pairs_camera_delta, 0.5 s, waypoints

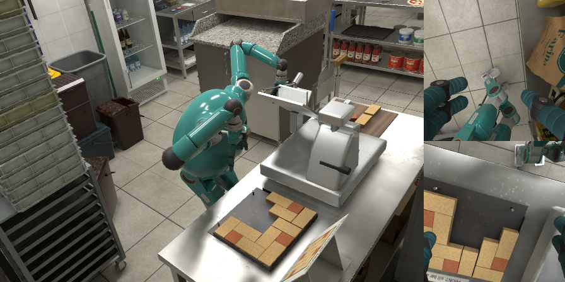R 108 67 1544, 12 82 56, 40 -55 73, 126, tips 0 -75 146, 12 74 147, -12 74 147. L 407 -231 2226, 4 86 51, 55 41 -73, 59, tips 0 39 145, 12 -37 147, -12 -37 146. Base. Camera 1190, -12 -82 -56

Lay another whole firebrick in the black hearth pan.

R: position x=+0 y=+0 z=+0 index index_x=+0 index_y=+0 index_z=+0 | L: position x=+167 y=+35 z=-92 rotation rx=-0.9 ry=-6.0 rz=-3.9 grip=+1 thumb thumb_x=+0 thumb_y=+0 thumb_z=+0 index index_x=+0 index_y=+0 index_z=-1 middle middle_x=+0 middle_y=+0 middle_z=+0 | base forward=+0 left=+0 turn_left=+0.0
